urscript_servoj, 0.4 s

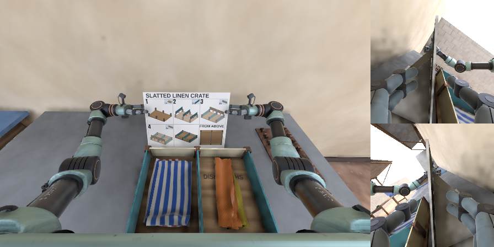R joints 41 22 53 108 -103 35, 595 -204 188, 0 100 0, 87 0 -50, 47, tips 0 -33 145, 12 31 147, -12 31 147. L joints 41 21 53 107 -102 35, 597 191 188, -1 -100 0, -87 1 50, 47, tips 0 33 145, 12 -31 147, -12 -31 146. Torso joints 626. Base. Head 0 48. Camera 131 0 606, 67 0 -74, 0 -100 0
servoj([0.7088, 0.3824, 0.9176, 1.8814, -1.7988, 0.6102]) # right
rq_move(161) # right
set_thumb([0.000, -0.033, 0.145]) # right
set_index([0.012, 0.031, 0.147]) # right
set_middle([-0.012, 0.031, 0.147]) # right
servoj([0.7113, 0.3587, 0.9244, 1.8634, -1.7888, 0.6164]) # left
rq_move(161) # left
set_thumb([0.000, 0.033, 0.145]) # left
set_index([0.012, -0.031, 0.147]) # left
set_middle([-0.012, -0.031, 0.146]) # left
set_torso([0.626])
set_base([0.000, 0.000, 0.0000])
set_head([-0.0007, 0.8380])

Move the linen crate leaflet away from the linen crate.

servoj([0.7046, 0.3781, 0.9274, 1.8805, -1.7925, 0.6143]) # right
servoj([0.7084, 0.3559, 0.9313, 1.8629, -1.7843, 0.6191]) # left
rq_move(160) # left
set_index([0.012, -0.032, 0.147]) # left
